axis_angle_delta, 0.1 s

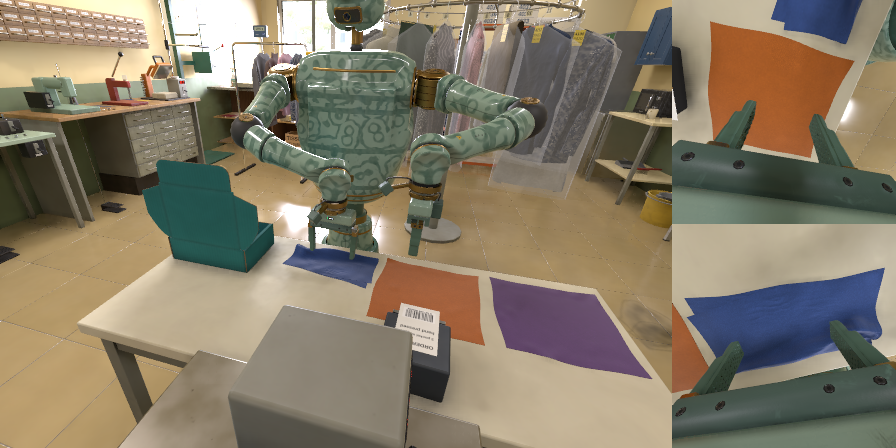R 427 33 871, 0 -1 -100, -9 -100 1, 104. L 466 246 951, 0 -1 -100, -100 7 0, 65. Base. Camera 1145 218 1328, -87 -21 -45, -25 97 2

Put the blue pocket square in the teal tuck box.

right position: 0.3 -0.2 -2.5; rotation: -0.02 -0.05 -1.00 0.5
left position: 0.0 0.0 0.0
base: 0.0 0.0 0.0
